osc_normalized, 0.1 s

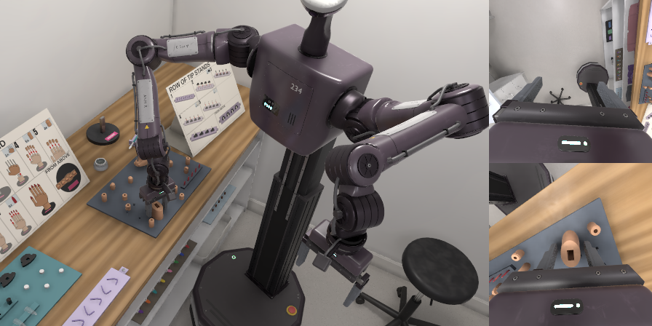R 366 -241 874, 0 0 -100, 100 -7 0, 53. L 473 412 1324, 0 0 -100, 0 -100 0, 110. Base. Camera 1032 569 2064, -60 -44 -66, -69 71 15

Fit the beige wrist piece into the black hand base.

[0.000, 0.000, 0.000, 0.000, 0.000, 0.000, 0.77, 0.000, 0.000, 0.000, 0.000, 0.000, 0.000, -1.00, 0.000, 0.000, 0.000]
